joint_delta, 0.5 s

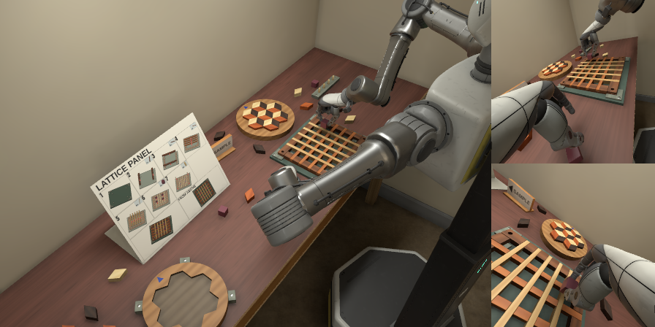R joints 86 35 -119 121 19 -66 124, 542 -7 883, 5 0 -100, 97 22 5, 9, tips 16 34 133, 17 69 135, 7 49 68, -11 47 60. L joints -3 93 -55 132 -4 -7 82, 350 313 874, -10 -31 -95, -88 47 -5, 25, tips 14 -22 134, 16 -80 135, 6 -46 80, -11 -44 71. Torso joints 776. Base. Camera -310 999 1966, 57 -41 -71, -60 -80 -2

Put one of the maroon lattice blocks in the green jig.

R493481492483485512506491t505541479i508457476m500500500r500499500 L313475673430498595534501t500500500i500500500m500500500r500500499 T499
